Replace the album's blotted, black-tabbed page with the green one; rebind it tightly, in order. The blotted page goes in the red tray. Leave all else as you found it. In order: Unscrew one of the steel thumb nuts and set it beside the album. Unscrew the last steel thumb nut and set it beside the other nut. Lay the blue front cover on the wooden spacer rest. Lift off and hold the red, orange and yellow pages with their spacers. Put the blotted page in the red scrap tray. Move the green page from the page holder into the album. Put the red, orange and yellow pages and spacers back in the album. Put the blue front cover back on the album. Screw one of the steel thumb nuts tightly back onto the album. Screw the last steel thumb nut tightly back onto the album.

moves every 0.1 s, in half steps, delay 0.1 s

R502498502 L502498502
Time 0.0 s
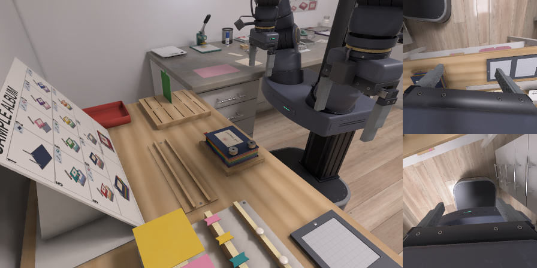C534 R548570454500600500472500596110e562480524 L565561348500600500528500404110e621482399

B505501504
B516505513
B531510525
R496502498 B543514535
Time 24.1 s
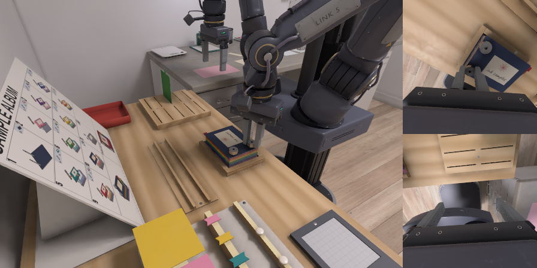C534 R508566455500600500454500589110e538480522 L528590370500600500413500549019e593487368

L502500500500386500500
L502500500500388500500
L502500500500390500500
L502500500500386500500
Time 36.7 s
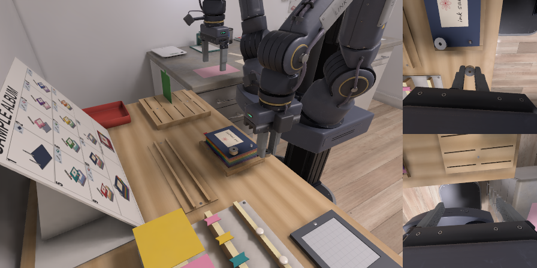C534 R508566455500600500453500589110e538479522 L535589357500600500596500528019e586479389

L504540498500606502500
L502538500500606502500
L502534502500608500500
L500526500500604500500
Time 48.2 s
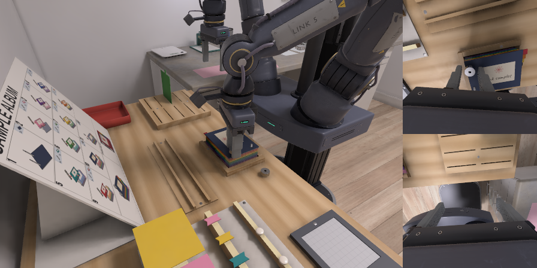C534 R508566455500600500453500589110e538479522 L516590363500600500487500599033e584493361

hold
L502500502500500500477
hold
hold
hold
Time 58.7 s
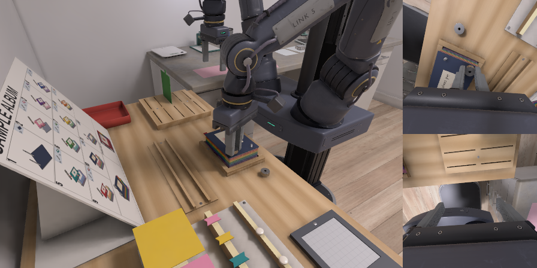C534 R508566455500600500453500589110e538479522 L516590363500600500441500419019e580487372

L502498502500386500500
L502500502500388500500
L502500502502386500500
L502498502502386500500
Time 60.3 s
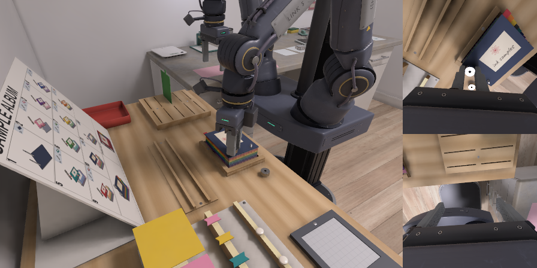C534 R508566455500600500453500589110e538479522 L516590363500600500540500592019e570483392

L502498502500436500500
L502498502500476500500
hold
hold
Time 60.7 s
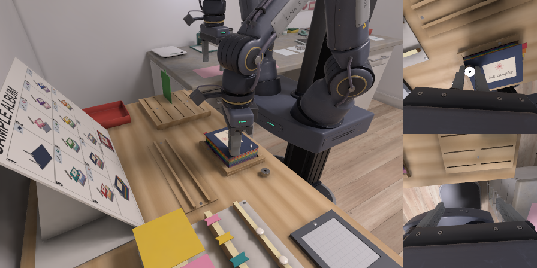C534 R508566455500600500453500589110e538479522 L516590363500600500490500600022e568483397

hold
hold
hold
L500500500500546500500
L500500500500594500500
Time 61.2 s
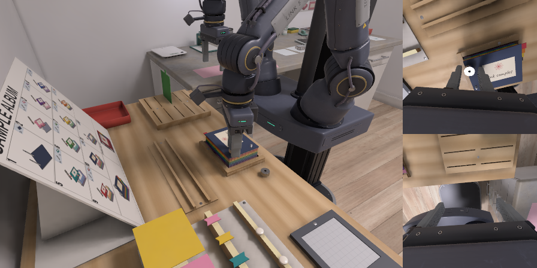C534 R508566455500600500454500589110e538479522 L516590363500600500491500600033e568483397

L502498500500612500500
L502498500500612500500
L502498500500610500500
L502498500500614500500
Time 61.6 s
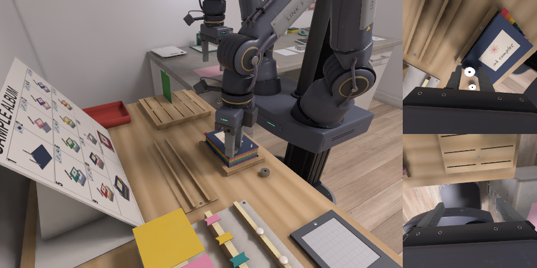C534 R508566455500600500453500589110e538479522 L516590363501600500561500579033e571483391

L502500502500614500500
L502500502502612500500
L502498500502610500500
L500498500500614500500
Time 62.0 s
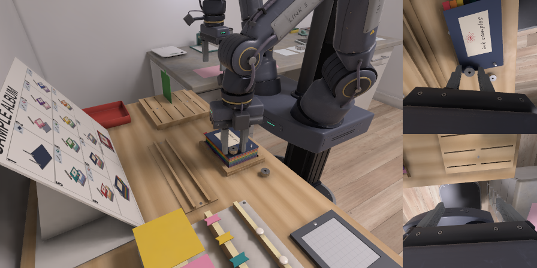C534 R508566455500600500453500589110e538479522 L516590363500600500600500508033e574483384

L500498502500610502500
L502498502500610500500
L502500500500612500500
L500500500500610500500
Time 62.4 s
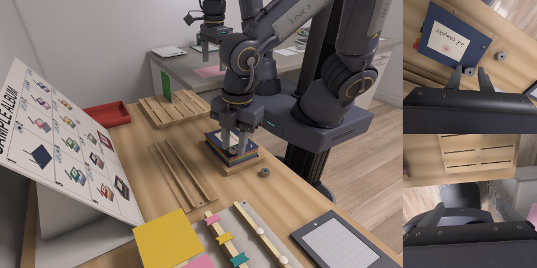C534 R508566455500600500453500589110e538479522 L516590363500600500572500430033e577484379

L502498500500612500500
L502498502500612500500
L502498502500612500500
L502498500500610500500
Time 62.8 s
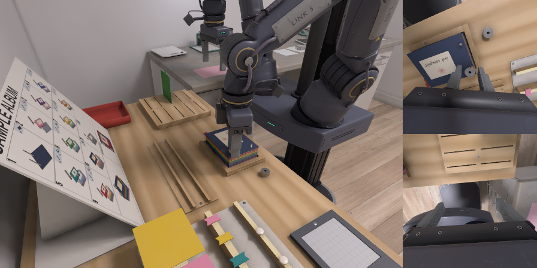C534 R508566455500600500453500589110e538479522 L516590363500600500496500400033e579486375

L500498500500612500500
L500500500500610500500
L502500502500610500500
L502498502500612500500
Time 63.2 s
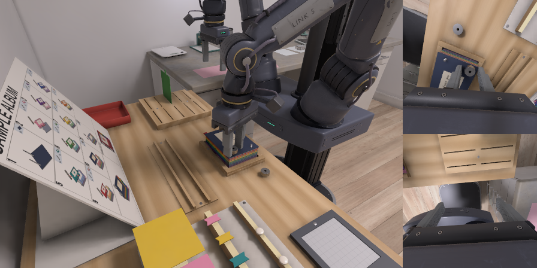C534 R508566455500600500453500589110e538479522 L516590363500600500423500436033e581488371

L502498502500612500500
L502500500500610500500
L502500500500612500500
L502498502500612502500
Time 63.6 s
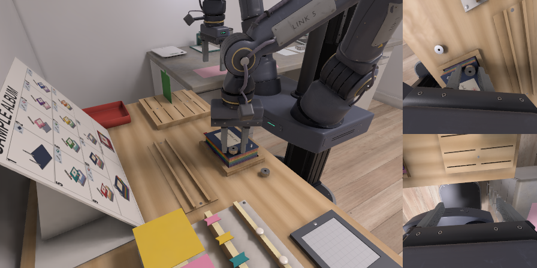C534 R508566455500600500453500589110e538479522 L516590363500600500401500514033e582490367

L500498502500614502500
L500498500500610500500
L500500500500610500500
L502500502500606500500
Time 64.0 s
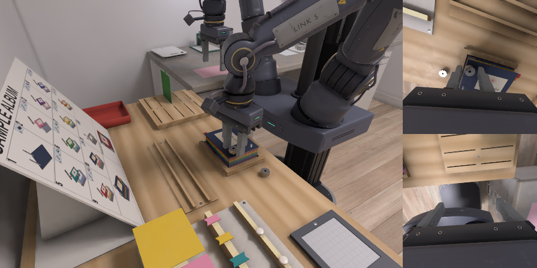C534 R508566455500600500453500589110e538479522 L516590363500600500443500582033e584492363

L502498502500566500500
L502498502500524500500
hold
L502500500500500500477
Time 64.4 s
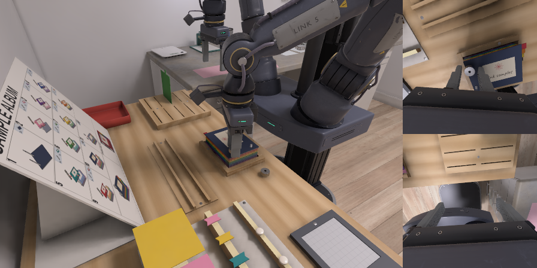C534 R508566455500600500453500589110e538479522 L516590363500600500491500600033e585493360

hold
hold
L500498502
hold
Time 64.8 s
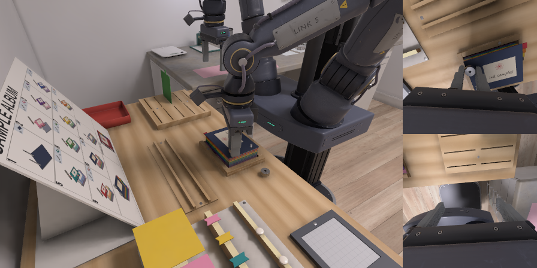C534 R508566455500600500453500589110e538479522 L516590363500600500491500600020e585493360

hold
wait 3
L502498502500452500500
L502498502500406500500
L502498502500392500500
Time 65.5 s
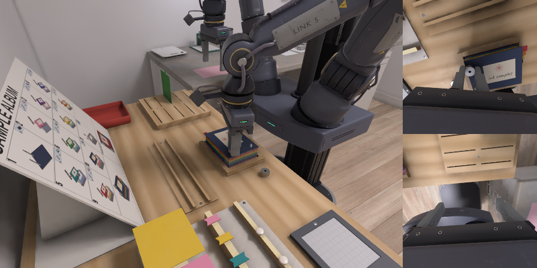C534 R508566455500600500453500589110e538479522 L516590363500600500477500597019e584493361

L502498502500390500500
L502498500500386500500
L502498500500386500500
L500498500500386500500
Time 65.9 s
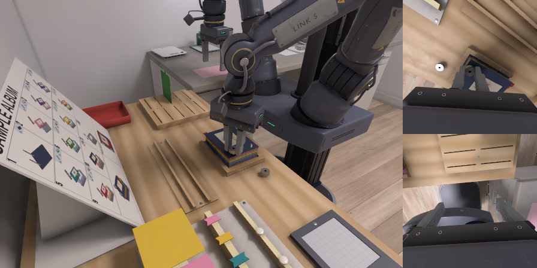C534 R508566455500600500454500589110e538479522 L516590363500600500413500550019e583490365

L500498502500388500500
L502498502500390500500
L502498502500388500500
L502498500500390500500
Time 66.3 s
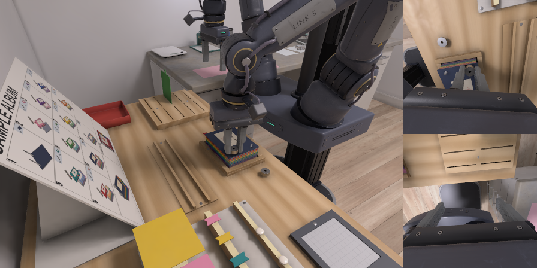C534 R508566455500600500453500589110e538479522 L516590363500600500405500468019e582488369

L502498502500388500500
L502498502500388500500
L502498502500388500500
L502498502500388500500
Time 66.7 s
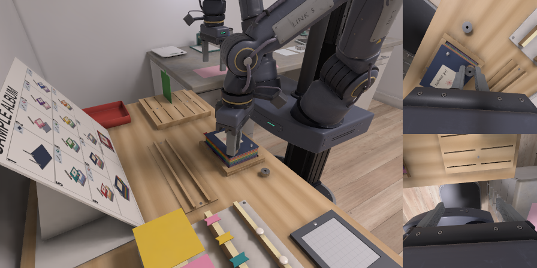C534 R508566455500600500453500589110e538479522 L516590363500600500460500408019e580487373

L502498502500386500500
L502498502502388500500
L502498502502390500500
L502498502500390500500
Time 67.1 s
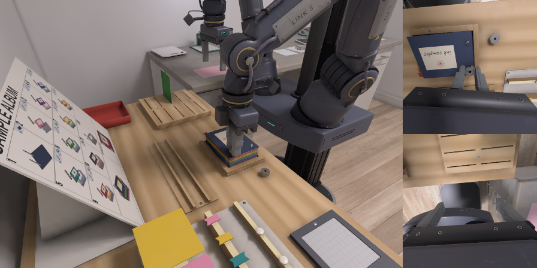C534 R508566455500600500453500589110e538479522 L516590363500600500542500409019e578485377

L502498502500388500500
L502498504500386500500
L502498504502390500500
L502500504502390500500
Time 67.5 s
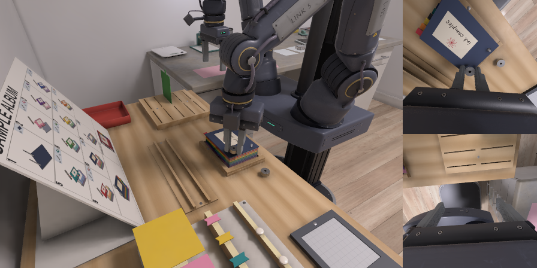C534 R508566455500600500453500589110e538479522 L516590363500600499595500470019e576484382

L502500504500388500500
L500498504500388500500
L500498504500388500500
L502498504500388500500
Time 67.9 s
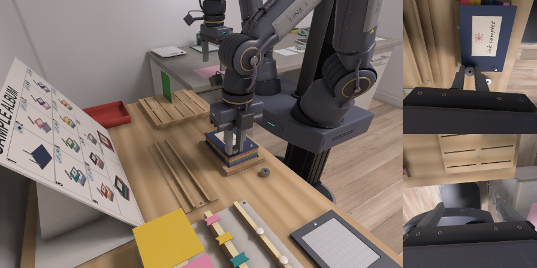C534 R508566455500600500453500589110e538479522 L516590363500600500586500550019e573483387

L502498502500386500500
L502500502500388500500
L500498502500388500500
L502498502500386500500e469506552
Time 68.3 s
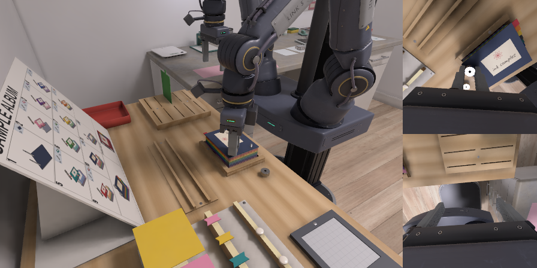C534 R508566455500600500453500589110e538479522 L516590363500600500521500598019e570483394

L502498502500398500500e455512575
L502494502500436500500e463512563
L500490500500476500500
hold
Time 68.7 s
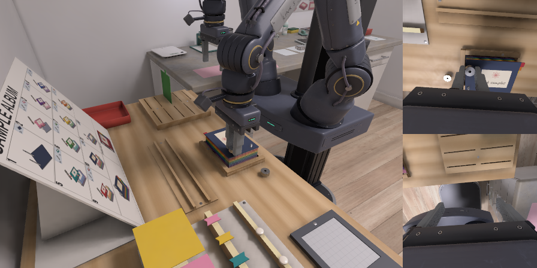C534 R508566455500600500454500589110e538480522 L516589363500600500453500588019e562484406

hold
hold
L502494500e496502512
L502490500500504500500e496502516
